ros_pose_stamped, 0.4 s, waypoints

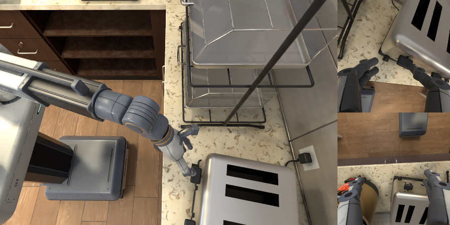R 570 -355 328, 0 0 -100, 0 100 0, 126, tips 0 -75 146, 12 74 147, -12 74 147. L 708 -96 204, 48 -24 -84, 16 -92 35, 66, tips 0 42 146, 12 -41 147, -12 -41 147. Camera 654 -192 782, -1 40 -92, 100 1 -1
right_pose: {position: {x: 0.5701, y: -0.3547, z: 0.3278}, orientation: {x: 0.000, y: 1.000, z: -0.001, w: 0.002}}
right_gripper: {position: 0.1261}
right_thumb: {thumb_x: 0.0000, thumb_y: -0.0749, thumb_z: 0.1456}
right_index: {index_x: 0.0115, index_y: 0.0736, index_z: 0.1467}
right_middle: {middle_x: -0.0115, middle_y: 0.0736, middle_z: 0.1467}
left_pose: {position: {x: 0.7080, y: -0.0959, z: 0.2040}, orientation: {x: 0.952, y: 0.123, z: 0.233, w: 0.154}}
left_gripper: {position: 0.0659}
left_thumb: {thumb_x: 0.0000, thumb_y: 0.0421, thumb_z: 0.1457}
left_index: {index_x: 0.0115, index_y: -0.0410, index_z: 0.1466}
left_middle: {middle_x: -0.0115, middle_y: -0.0410, middle_z: 0.1466}

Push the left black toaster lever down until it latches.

left_pose: {position: {x: 0.7223, y: -0.0998, z: 0.1646}, orientation: {x: 0.952, y: 0.123, z: 0.234, w: 0.154}}
left_gripper: {position: 0.0664}
left_thumb: {thumb_x: 0.0000, thumb_y: 0.0418, thumb_z: 0.1459}
left_index: {index_x: 0.0115, index_y: -0.0413, index_z: 0.1467}
left_middle: {middle_x: -0.0115, middle_y: -0.0413, middle_z: 0.1467}
